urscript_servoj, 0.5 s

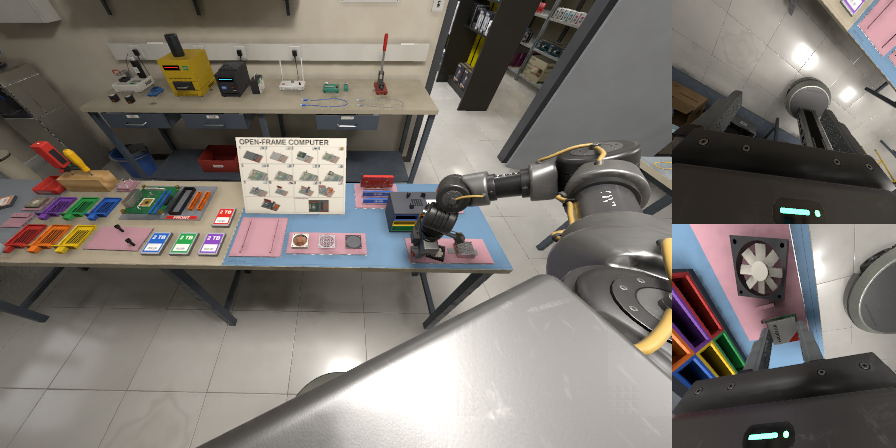R joints 78 66 -114 110 -56 -24 66, 412 -463 43, 13 -9 -99, -89 44 -16, 35. L joints -30 139 34 103 -73 38 136, 477 415 438, 0 0 -100, 0 -100 0, 110. Torso joints 872. Base. Camera 122 -31 704, 59 -25 -77, -39 -92 0
servoj([1.3675, 1.1474, -1.9845, 1.9119, -0.9738, -0.4222, 1.1477]) # right
rq_move(174) # right
servoj([-0.5228, 2.4245, 0.5995, 1.7938, -1.2698, 0.6656, 2.3737]) # left
rq_move(0) # left
set_torso([0.872])
set_base([0.000, 0.000, 0.0000])

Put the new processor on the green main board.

servoj([1.5126, 1.0615, -1.8978, 2.0054, -1.2300, -0.2834, 1.5458]) # right
rq_move(183) # right
servoj([-0.5239, 2.4235, 0.5993, 1.7945, -1.2689, 0.6640, 2.3742]) # left
set_base([0.000, 0.000, 0.0004])
